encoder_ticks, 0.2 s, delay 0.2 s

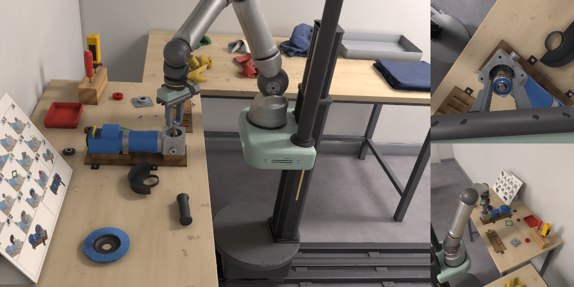R joints 9 23 58 107 -22 62 -78, 403 280 138, 0 1 -100, 71 71 1, 33. Torso joints 452. Camera 418 1464 847, -11 -83 -55, -99 7 8
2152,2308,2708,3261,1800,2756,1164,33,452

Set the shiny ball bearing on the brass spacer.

2132,2334,2687,3283,1775,2722,1185,0,452
